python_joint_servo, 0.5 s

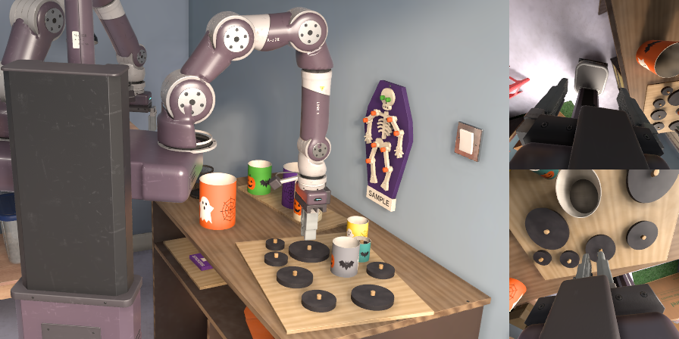R joints 70 36 38 105 -3 2 4, 159 -475 127, 1 0 -100, -94 -33 0, 15. L joints -25 28 19 100 0 33 25, 408 20 276, 0 0 -100, 0 -100 0, 94. Torso joints 839. Base. Camera -1334 -442 807, 94 7 -33, 8 -100 3
right.servo_j([1.217, 0.623, 0.657, 1.827, -0.061, 0.029, 0.078])
right.gripper.move(0.015)
left.servo_j([-0.434, 0.482, 0.327, 1.753, 0.002, 0.579, 0.432])
left.gripper.move(0.094)
torso.move(0.839)
base.move(0.000, 0.000, 0.000)

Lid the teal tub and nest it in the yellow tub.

right.servo_j([1.225, 0.624, 0.661, 1.817, -0.076, 0.035, 0.085])
left.servo_j([-0.443, 0.479, 0.327, 1.755, -0.002, 0.580, 0.445])
base.move(0.109, 0.062, -0.013)
